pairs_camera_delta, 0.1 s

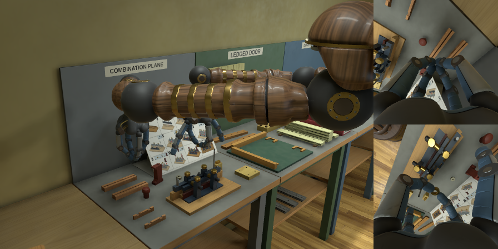R 49 85 1360, 0 94 33, -56 -27 78, 17, tips 0 -18 163, 121 0 174, 0 19 163, -121 0 175. L -208 123 1325, -1 94 33, -85 17 -50, 5, tips 0 13 177, 12 -1 179, -1 -12 178, -12 0 178. Base. Camera 728, 1 -94 -33

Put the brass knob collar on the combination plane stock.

R: position x=-34 y=+12 z=-38 rotation rx=+0.0 ry=-5.8 rz=-1.7 grip=-15 thumb thumb_x=+0 thumb_y=+2 thumb_z=-2 index index_x=+0 index_y=+0 index_z=+0 middle middle_x=+0 middle_y=-4 middle_z=-4 ring ring_x=+0 ring_y=+0 ring_z=+0 | L: position x=+0 y=+0 z=+0 grip=-4 thumb thumb_x=+0 thumb_y=+0 thumb_z=+0 index index_x=-4 index_y=-1 index_z=-2 middle middle_x=+1 middle_y=+4 middle_z=-2 ring ring_x=+3 ring_y=-1 ring_z=-2 | base forward=+0 left=+0 turn_left=+0.0
